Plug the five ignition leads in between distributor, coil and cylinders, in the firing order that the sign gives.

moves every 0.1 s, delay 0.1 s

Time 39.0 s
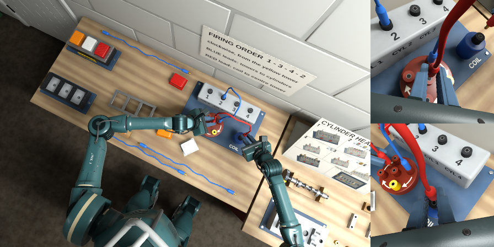C580 R572779287472570565591499540014e600731177 L538783303568571518525501403015e425739287

R499510498 L499510499
R500510500 L500510500
R500509501 L500509500
R499510500 L500510500
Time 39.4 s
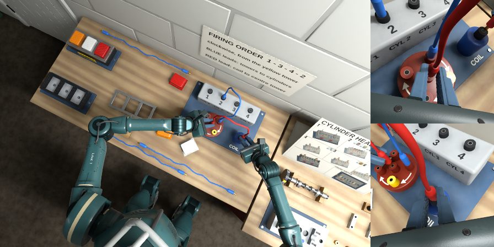C580 R572783287472570566591499540014e600732177 L538788303568571518525500403015e425741287

R500511500 L500512500
R500511500 L500511500
L500508500
hold
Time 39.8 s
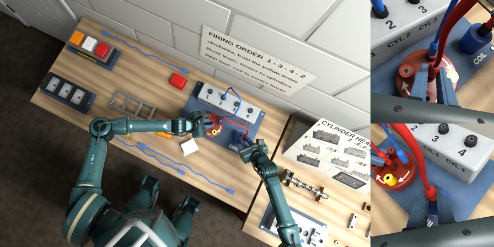C580 R572785286472569567591498540014e600733177 L538790303569570518525501403015e425743286

hold
R500510500499500501500 L500509500499500501500
R500513500 L500512500499500500500
R500515500 L500515500
R499518500 L501517500
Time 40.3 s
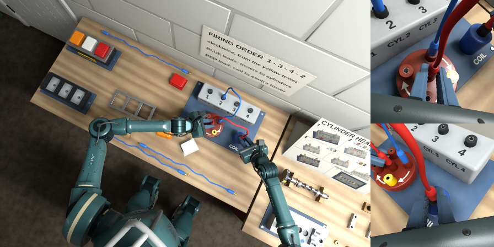C580 R572786286472568568592498540014e600734177 L538790303570569518525501403015e425744286

hold
R499514500498499500500 L500513500
hold
R500513500
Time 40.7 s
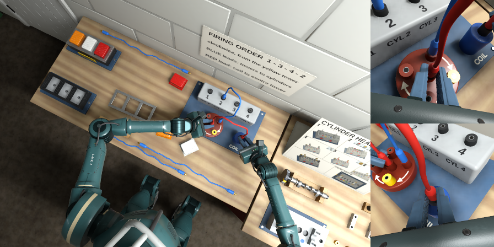C580 R572787287471567568591498540015e600735177 L538791303571568518525501403015e424744286

R500509500e500496503 L500508499
R500505500 L500504499
R500502500 L500501499
R500500500 L500499499
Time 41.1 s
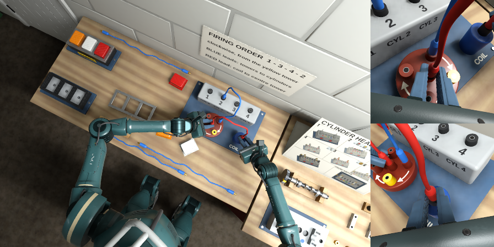C580 R572787287471568568591498541014e600734177 L538791303570569518525500403015e425744286

R500499500
hold
hold
L500499499
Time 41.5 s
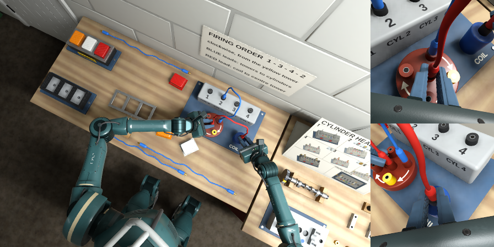C580 R572787287471569567591499541014e600733177 L538791303569570518525500403015e425744286

hold
R499499499
hold
R499498499
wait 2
R499498499500500500511 L500499499500501500510
hold
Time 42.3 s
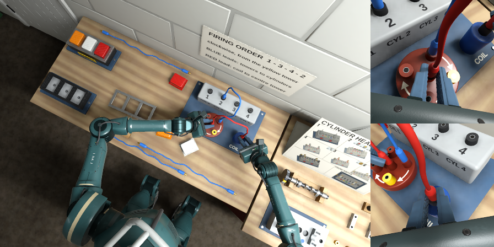C580 R572787287471569567591499541015e600733177 L538791303569570518525500403015e425743286

hold
hold
R503496495 L494496500
R506487487 L485486497
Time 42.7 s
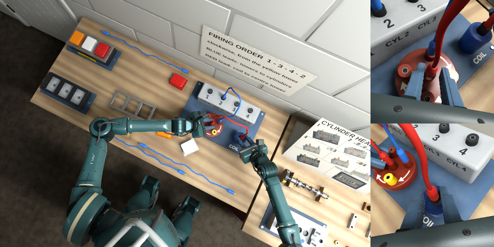C580 R572786286471569566591499541025e600733176 L538791302569570517524500403025e424743286

R506483481497499498500 L479480494500501503500e481484504
R504488480492496493500 L475483493501504510500e487476505
R502495481489494490500 L473489492502506515500
R500500480488493489500 L470493490502507517500
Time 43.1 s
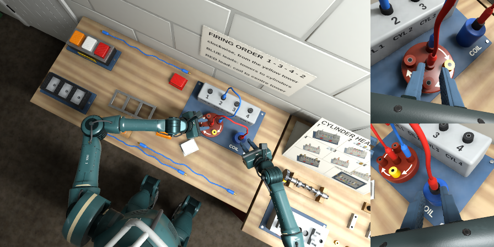C580 R574780279474575560590496544025e601728172 L528784300563576516520503402025e418735288

R497502477488493489500 L467495489502507517500
R495504474487493488500 L464497489502508516500
R494506473487494488500 L462501488501508516500
R493507473488494489500 L462503488501507517500
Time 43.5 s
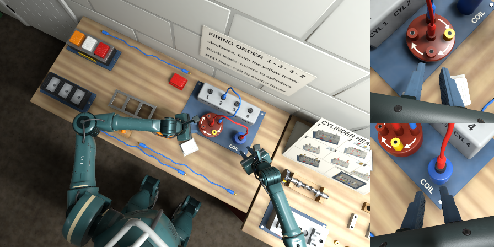C580 R573781268483589543583490554025e601724172 L514782295544589512508510401025e413728289

R492508472488493489500 L462503488502507517500
R492508472487493489500 L461505487502507517500
R491508471487493489500 L461506487502507517500
R491508472488494489500 L462506488502507517500
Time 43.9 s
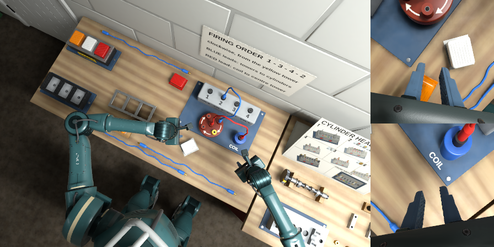C580 R569784256495597525576487564025e601722174 L497783290522597511495513401025e409724288

R491509472488494488500 L463507489502507517500e496491500
R492509472487493488500 L464508489502507517500
R492508473487493489500 L465508489502507516500
R493508474487494489500 L466508490501507516500
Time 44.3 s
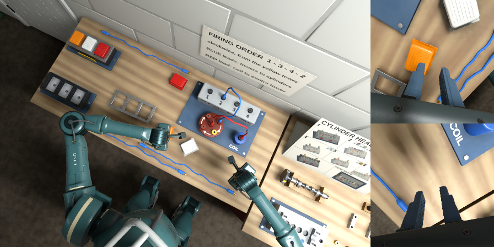C580 R566788244511599507566487574025e600721178 L481786285499599513482513403025e407721288

R493508475488494489500 L467508491501507517500
R493508476488493489500e495497520 L469509492502507517500e503499500
R494508478487493489500 L472510492502507517500
R495508479487494489500 L473510492502507517500
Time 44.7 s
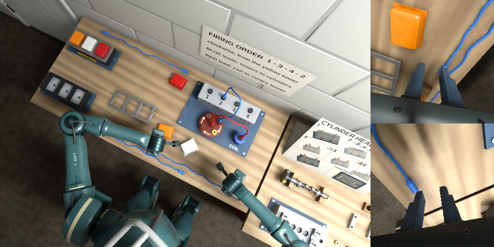C580 R563791233528596492557491582025e598721186 L467790281476596517469509405025e409721288

R496509481488494489500 L475511494502507516500
R497509483488494489500 L479511495502506515500
R498509488490494490500 L484511496501505514500
R499509493492496493500 L490510498501504511500
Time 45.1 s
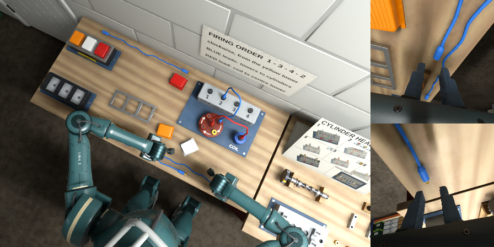C580 R561795226544587479548497588025e594723196 L457795278457587523458503409025e414723289

R500507496495498496500 L495507499501503507500
R500503498498499498500
L500501500
Le501495501
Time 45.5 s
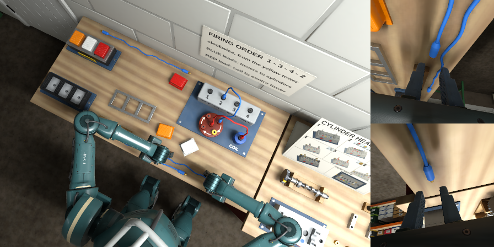C580 R561797224550583475545500589025e592724199 L455797278450583525455500411025e417724289

Re500499500
hold
hold
R501506500498500497500e496500508 L499505501501500503500
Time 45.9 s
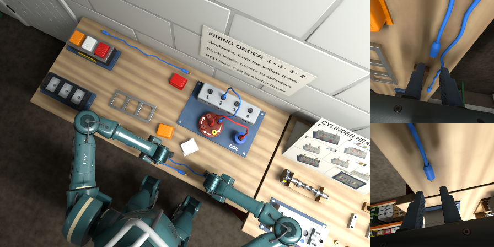C580 R561797224550583475545500589025e592724199 L455797278450583525455500411025e418722289

R502509499496500493500e490499517 L499509502503500507500e517504501
R503511499495500491500e486500523 L498513503505501510500e527501499
R503513499495500490500e485504522 L498513504506501510500e527504499
R503515499496500492500 L498514503504500508500e520509498
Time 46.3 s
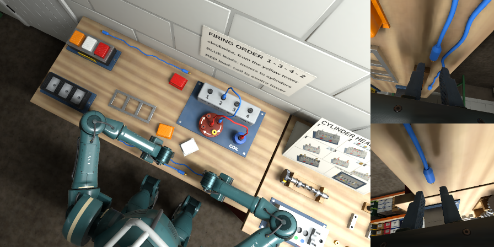C580 R562801224558576471545500589025e587725208 L455801279442576530454500411025e427724289

R502515499497500495500 L499515501502500505500
R501514500 L500514501
R500512500 L500513500
R500506500 L500507500
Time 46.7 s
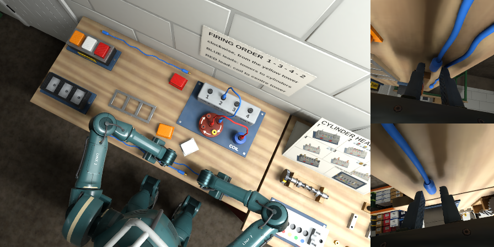C580 R563807224563571468545500589025e584729211 L454807280437571532454500411025e431728289

hold
hold
R500501500500500500475 L500500500500500500475
hold
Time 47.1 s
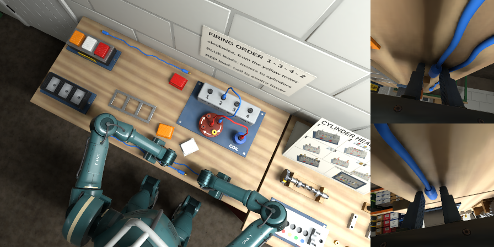C580 R563808224563571468545500589021e584729211 L454808280437571532454500411024e431729288

R500500500
hold
hold
hold
R499498501504501503500 L501495500500498495500
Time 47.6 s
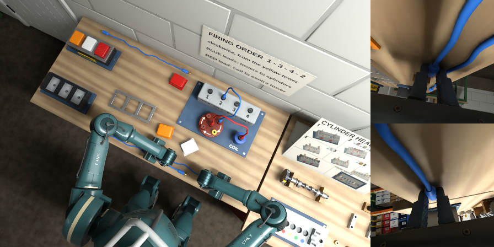C580 R563808224563571468545500589014e584729211 L454808280437571532454500411015e431729288

R498497502507503507500 L503488500499496490500
R497495503510505510500 L505482501498495486500
R496494504512506511500 L508479503498494484500
R495492506513506512500 L511477505498494483500
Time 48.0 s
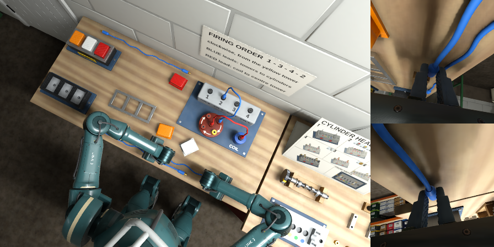C580 R562807225553580474550495587014e590726203 L456803280447580528460505409015e421723289

R495491509513506512500 L515476508498494483500
R495490512513506512500 L519476512498494483500
R495489515513506512500 L522475516498493482500
R494487518513506512500 L526475519498494482500
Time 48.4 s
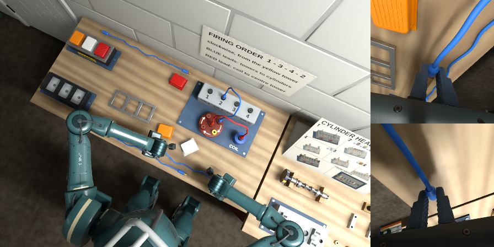C580 R560803229536592487559489580014e596723192 L463793284468592521471511405015e409717288

R493485521513506512500 L531476522498494483500
R492485524513506512500 L535477526498494483500
R492485527513506513500 L538479529498494482500
R491484530513506512500 L539481531498494482500
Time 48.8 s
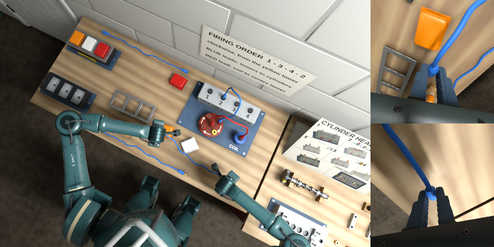C580 R557796238518598503568486572014e599722185 L476782294491598516483514403015e407715288

R491484532513506512500 L541483532498494482500e508498501
R491484534513505512500 L543484533499493482500e512501502
R491485536513505512500 L544486534499493482500e514504502
R491485538513506512500e498499502 L543489534498494482500e518508503
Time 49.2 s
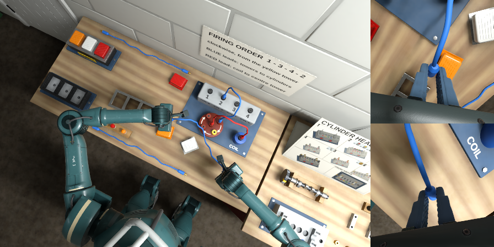C580 R553789252501598521576486563014e599722184 L494775309515598514497514401015e412716288

R491486538513506512500 L543491534498494482500
R490486539514506512500 L543493534499494482500
R490488540514506513500 L543495534499494482500
R491489541513506513500 L542496534498494483500
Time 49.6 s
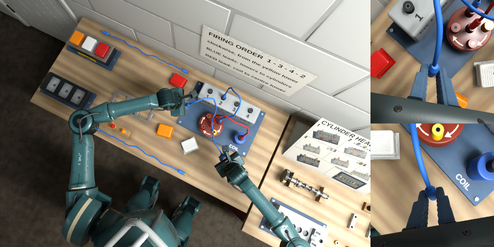C580 R548784269486591540584489553014e598723186 L512771323539591514509511401015e421721289

R492490542513506512500 L542498533498494483500
R491493542513506511500 L541502532499493483500
R492496540512506511500 L539505531499494483500
R494502532510504509500 L530509524499495487500
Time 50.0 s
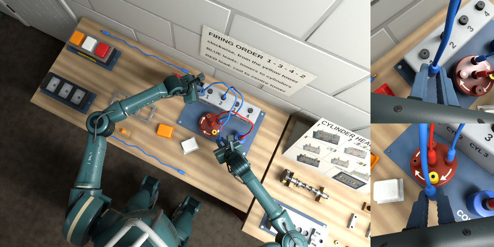C580 R544780287475578557590496544014e596729192 L530770338559579516520504402015e435728288

R496506523507503506500 L521511515500496491500
R498505511 L511508507500498495500
R498502503 L504503502
hold
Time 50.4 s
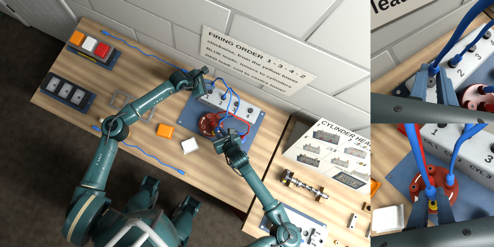C580 R543782295472571564591499540014e594732194 L537774344568571518524501403015e442732286

hold
hold
hold
R501500500
R501501500
